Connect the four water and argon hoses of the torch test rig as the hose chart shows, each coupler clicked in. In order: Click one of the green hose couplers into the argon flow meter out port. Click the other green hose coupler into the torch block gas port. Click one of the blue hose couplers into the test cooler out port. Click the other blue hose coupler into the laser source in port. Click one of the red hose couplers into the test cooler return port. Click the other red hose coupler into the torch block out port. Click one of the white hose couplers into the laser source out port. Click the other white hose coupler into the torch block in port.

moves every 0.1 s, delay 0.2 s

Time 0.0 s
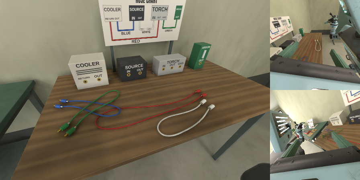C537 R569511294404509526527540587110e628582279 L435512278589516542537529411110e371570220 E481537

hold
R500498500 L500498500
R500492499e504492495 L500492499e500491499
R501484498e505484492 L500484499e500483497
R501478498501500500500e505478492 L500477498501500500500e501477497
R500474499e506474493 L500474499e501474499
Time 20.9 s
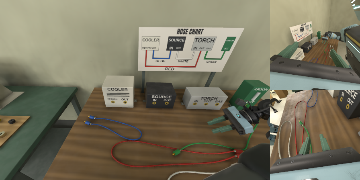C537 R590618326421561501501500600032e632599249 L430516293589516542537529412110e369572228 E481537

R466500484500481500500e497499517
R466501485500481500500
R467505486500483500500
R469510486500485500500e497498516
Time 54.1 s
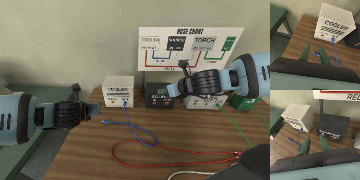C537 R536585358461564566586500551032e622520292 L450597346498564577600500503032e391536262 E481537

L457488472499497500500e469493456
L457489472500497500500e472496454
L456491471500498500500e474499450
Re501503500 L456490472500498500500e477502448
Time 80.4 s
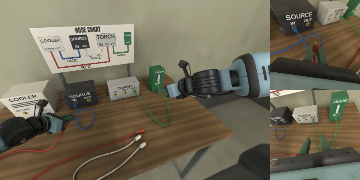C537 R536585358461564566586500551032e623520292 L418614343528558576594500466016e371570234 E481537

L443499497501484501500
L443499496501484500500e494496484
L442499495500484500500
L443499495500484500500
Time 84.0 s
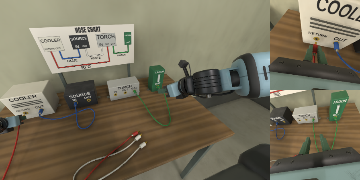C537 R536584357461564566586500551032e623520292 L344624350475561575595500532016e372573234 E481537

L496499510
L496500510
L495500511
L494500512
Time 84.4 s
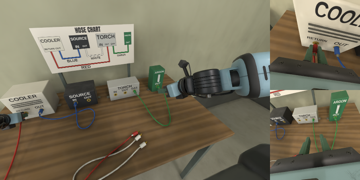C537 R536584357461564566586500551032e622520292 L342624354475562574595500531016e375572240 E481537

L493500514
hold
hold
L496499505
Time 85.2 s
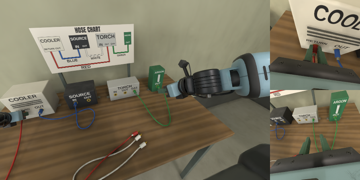C537 R536584357461564566586500551032e623520292 L342625356475563574595500531016e377572243 E481537

hold
hold
L500499499500500500516
L500499500
L500499500
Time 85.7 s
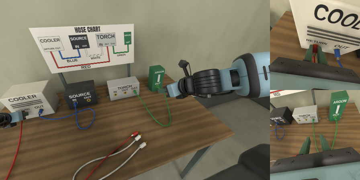C537 R536585357461564566586500551032e623520292 L342625356475562574595500532016e376573242 E481537

hold
hold
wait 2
L502495494
L505488487
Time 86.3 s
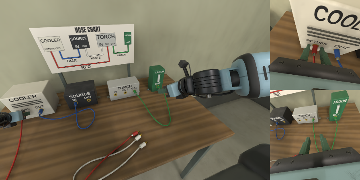C537 R536585357461564566586500551032e623520292 L342624356475562574595500532032e376573243 E481537

L508480478
L510475470e479484463
L512473463
L514473460500500499500
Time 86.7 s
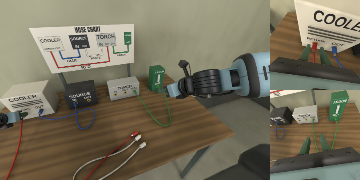C537 R536585357461564566586500551032e623520292 L344620351475562574595501532032e372570235 E481537

L514477460
L513481464
L510486473
L506491482
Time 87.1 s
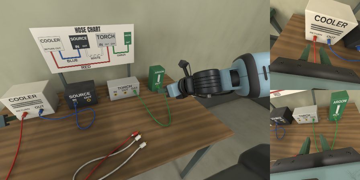C537 R536584357461564566586500551032e623520292 L349608334474562574595500532032e364564217 E481537

L503496492
hold
hold
hold
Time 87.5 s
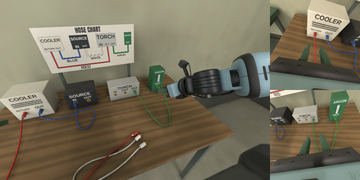C537 R536585357461564566586500551032e623520292 L352604326474562574595500532032e362561208 E481537

L500500500
B500498500
B500494500
B500490500
B500486500
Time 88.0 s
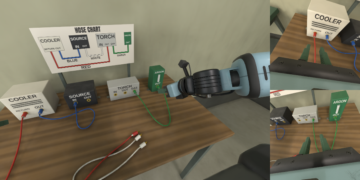C537 R536584357461564566586500551032e623520292 L352604326475562574595500532032e363561208 E481537

B501481500
B501477500
B500474500
L501500500 B500471499
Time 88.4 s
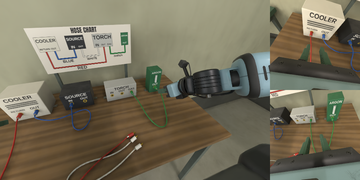C537 R536584357461564566586500551032e622520292 L352604326475562574595500532032e362561208 E481537

B500469499
B501467500
B501465500
B501463500
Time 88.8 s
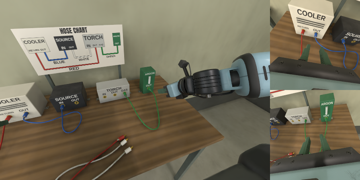C537 R536584357461564566586500551032e621520292 L352604326475562574595500532032e361561207 E481537

B500462500
B500462500
B500463499
B501463499
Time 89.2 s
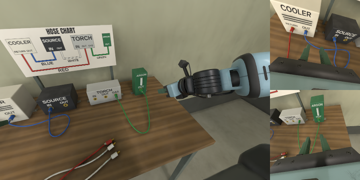C537 R536585357461564566586500551032e621520291 L352604325475562574595500532032e360561207 E481537

B501464500
B501466500
B500468499
B500470499
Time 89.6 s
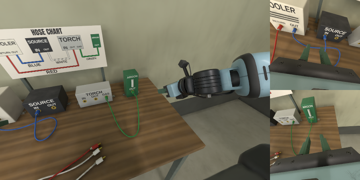C537 R536585357461564566586500551032e621520291 L352604325475562574595500532032e361561207 E481537

B500473500
B500476500
B500480500
B501483500
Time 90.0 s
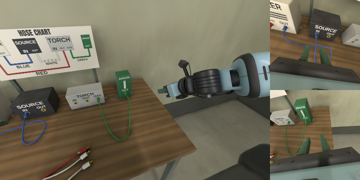C537 R536585357461564566586500551032e621520292 L352604325475562574595500532032e361561207 E481537

B501487500
B500492500
B500497500
hold
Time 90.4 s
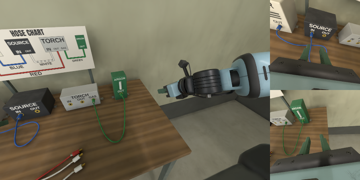C537 R536585357461564566586500551032e622520292 L352604325475562574595500532032e362561207 E481537

hold
hold
hold
hold
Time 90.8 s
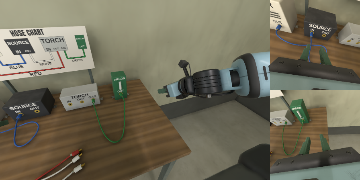C537 R536584357461564566586500551032e623520292 L352604326475562574595500532032e363561208 E481537

hold
hold
E512506
E535517
E560529
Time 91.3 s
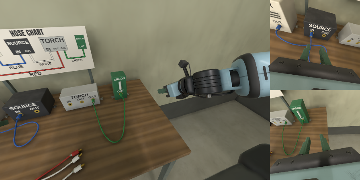C537 R536584357461564566586500550032e623520292 L352604326475562574595500532032e362561208 E482537

E571535
E559529
hold
hold
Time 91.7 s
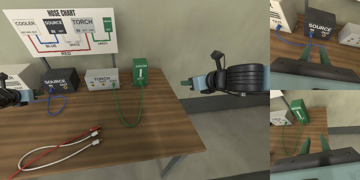C544 R565582347478564573596500529032e634518263 L379602359493562578600500509032e361559242 E495544

hold
hold
hold
hold
hold
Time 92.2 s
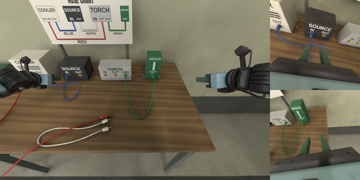C546 R575581341484564575598500521032e637517252 L390601369500562579600500500032e363558254 E500546

L505501496500503500500
L511502491500507500500
L518504486500512500500
L523505482500516500500
L527506479499518500500
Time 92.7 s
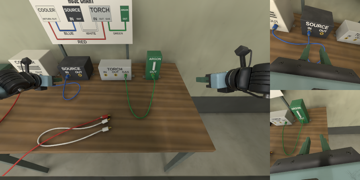C546 R575581341484564575598500521032e637517252 L394601367505562578600500493032e362558253 E500546

L528506478499518500500
L529506478500519500500
L528506477500519500500
L528506477499519500500
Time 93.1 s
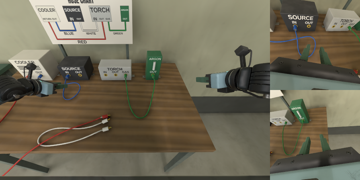C546 R575581341484564575598500521032e637517252 L406604358525563574594501467032e360557248 E500546

L528506476499519500500
L528506476500519500500
L528507476500519500500
L528507477499519500500
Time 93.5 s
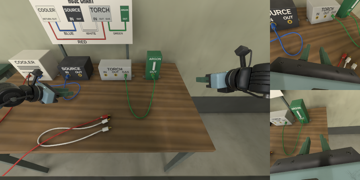C546 R575581341484564575598500521032e637517252 L418607348545563563581500441032e359556245 E500546

L528506476499520500500
L528507475500520501500
L527506476500519501500
L527506476499519500500
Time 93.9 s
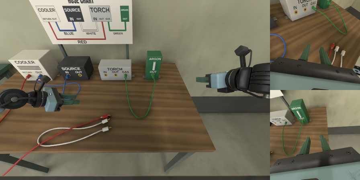C546 R575581341484564575598500521032e637517252 L430610337561563547561500420032e360557245 E500546

L527507476499519500500
L527511477500518500500e504505510
L525514480500516500500
L518516489500509501500
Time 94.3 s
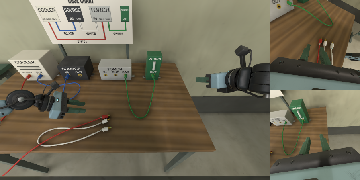C546 R575581341484564575598500521032e637517252 L442613327572564527536500407032e361560248 E500546

L512517498
L505511501500501500500
hold
hold
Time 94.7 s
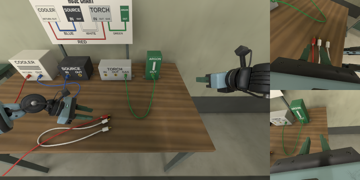C546 R575581341484564575598500521032e637517252 L450619323574564519525500403032e363563253 E500546

hold
L507503503500499500497
L514508507500499500495
L521512509
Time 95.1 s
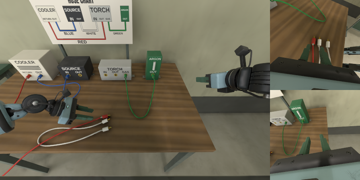C546 R575581341484564575598500521032e637517252 L450620323574564519524500403032e364564253 E500546

L523514510500500501500
L519512508
L512510506500499501500
L507510503
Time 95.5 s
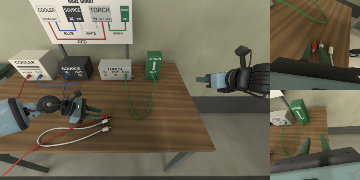C546 R575581341484564575598500521032e637517252 L459625327574565519525500403027e368568260 E500546

L505510502
L503511501
L502510500
L501506500
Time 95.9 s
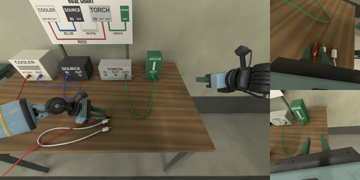C546 R575581341484564575598500521032e637517252 L462629328573566519525500403027e371571263 E500546

hold
hold
L500500500500500500473
hold
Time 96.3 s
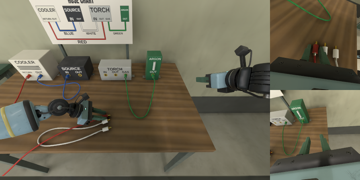C546 R575581341484564575598500521032e637517252 L462632328573566519525500403027e372572264 E500546

hold
hold
hold
hold
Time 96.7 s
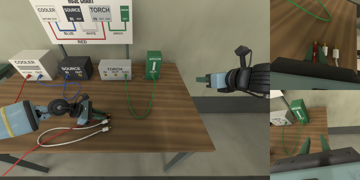C546 R575581341484564575598500521032e637517252 L462632328573565519525500403016e372572264 E500546

L500491500
L500481501
L500469504500497500500
L502462507499494500500e495480501
L504462512500489499500e496479503
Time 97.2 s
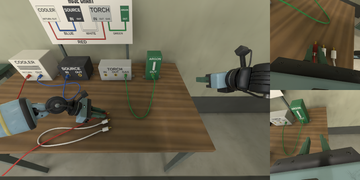C546 R575581341484564575598500521032e637517252 L462626329573566520526500403016e371570264 E500546

L505468517500485499500
L505476518500483500500
L505480519500482500500
L504485519500482499500
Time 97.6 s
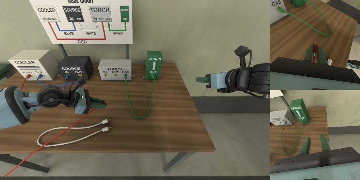C546 R575581341484564575598500521032e637517252 L463611335568565533544500410016e369562265 E500546

L504487520500482499500
L503490521500482499500
L503493522500482500500e512504514
L503496524500482500500e514505516
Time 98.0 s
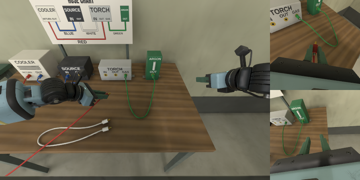C546 R575581341484564575598500521032e637517252 L465605343557565550566500425016e372561269 E500546

L503498525500482500500
L502502525500482500500
L502503526501482499500
L501507527501482500500
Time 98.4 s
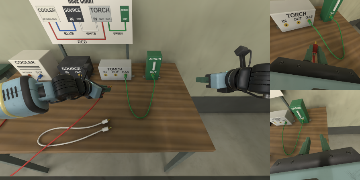C546 R575581341484564575598500521032e637517252 L466603354542565564584500445016e378564275 E500546

L501510528500482500500e525511519
L502511529500482500500e527510519
L501513530500482500500e530511518
L501516532500482500500e533512518
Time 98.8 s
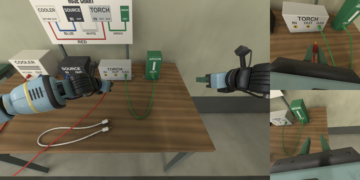C546 R575581341484564575598500521032e637517252 L467606366523564573595500470016e387569283 E500546

L501518534500483500500e536511518
L501521534499487501500
L500522533499492501500
L500520525499496500500
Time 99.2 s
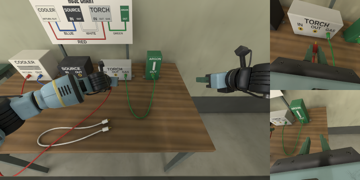C546 R575581341484564575598500521032e637517252 L467614380504565576600499495016e401574291 E500546

L500514516499499500500
L500507508
hold
hold
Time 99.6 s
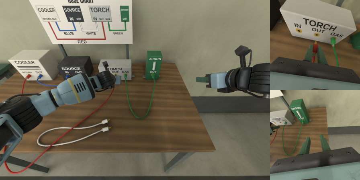C546 R575581341484564575598500521032e637517252 L467621389499566575600500501016e412577294 E500546

hold
L499500508
L499500516
L500499517
L500500513
